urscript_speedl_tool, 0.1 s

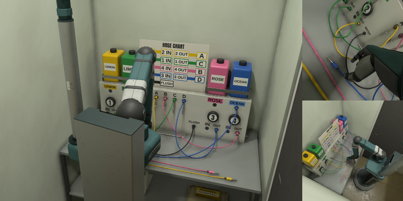R -15 1001 1400, 13 99 -2, 0 2 100, 27, tips 16 18 124, 15 76 125, 7 44 74. Base. Camera 1072, 0 45 89, 100 -1 0

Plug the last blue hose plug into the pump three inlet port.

speedl(in_tool([0.079, -0.019, 0.064, -0.11, 0.31, 0.27]), a=5)
rq_move(183)
set_thumb([0.000, 0.000, 0.000])
set_index([0.000, 0.000, 0.000])
set_middle([0.000, 0.000, 0.000])
set_base([0.000, 0.000, 0.00])
